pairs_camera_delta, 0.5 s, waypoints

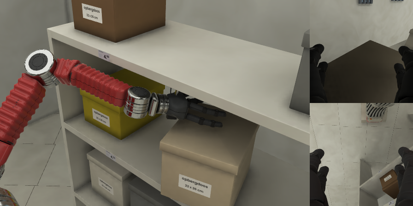R -187 349 507, -1 86 50, -4 -50 86, 126, tips 18 -74 147, 18 74 147, -18 74 147, -18 -74 147. L 173 12 1058, 95 6 31, 25 49 -84, 126, tips 18 74 147, 18 -74 147, -18 -74 147, -18 74 147. Camera 792, 1 -86 -50

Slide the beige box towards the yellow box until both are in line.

R: position x=+0 y=+0 z=+0 rotation rx=+0.0 ry=+0.0 rz=+0.0 | L: position x=+75 y=+45 z=-74 rotation rx=+0.0 ry=+0.1 rz=-0.1 thumb thumb_x=+0 thumb_y=+0 thumb_z=+0 middle middle_x=+0 middle_y=+0 middle_z=+0 ring ring_x=+0 ring_y=+0 ring_z=+0
